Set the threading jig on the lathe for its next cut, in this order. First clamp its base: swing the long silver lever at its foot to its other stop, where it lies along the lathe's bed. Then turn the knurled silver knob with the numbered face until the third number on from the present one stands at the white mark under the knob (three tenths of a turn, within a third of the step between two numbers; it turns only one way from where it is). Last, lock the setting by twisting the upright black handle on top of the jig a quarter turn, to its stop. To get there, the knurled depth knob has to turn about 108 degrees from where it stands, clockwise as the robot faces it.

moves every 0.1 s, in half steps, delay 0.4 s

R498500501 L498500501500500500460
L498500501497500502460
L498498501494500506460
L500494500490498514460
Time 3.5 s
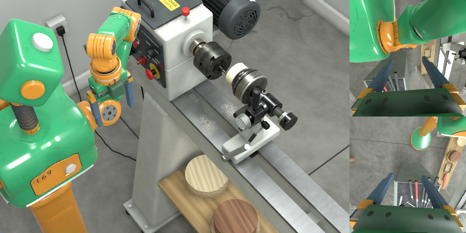C554 R389783369500600501580500560080e350747392 L450783460499600499580501560080e457749503

L500492500483496522463
L500490500478496528500
L499488498478496528500
L497488499478496528500
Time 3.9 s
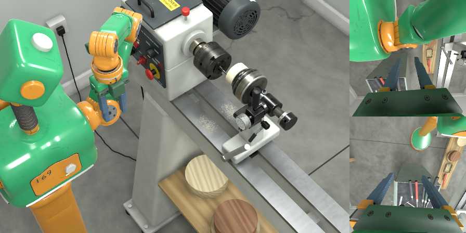C554 R389783369500600501580500560080e350747392 L450782460496600497580505560027e458750504

L497488499478496528500
R498500501 L496486498478498528500
L498484497478498528500
L497484499478498528500
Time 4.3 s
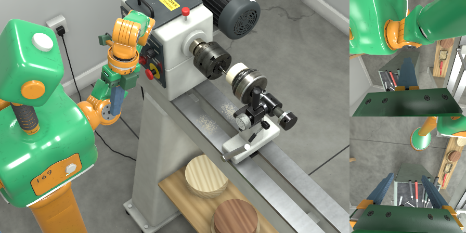C554 R389783369500600501580500560080e350747392 L450779459476595481574531560000e465756507

L497484502482500531500
L493482504484504531500
L489482509487508532500
L489482512490512533500
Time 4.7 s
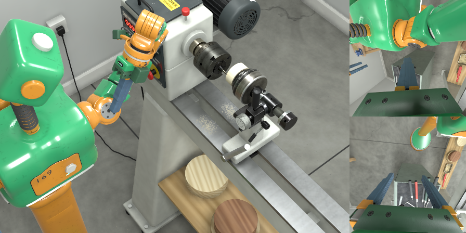C554 R389783369500600501580500560080e350747392 L450776459456582464563557553000e472766510

L489480512493514533500
L486480516493514533500
L485482521493516530500
L483484532497522525500
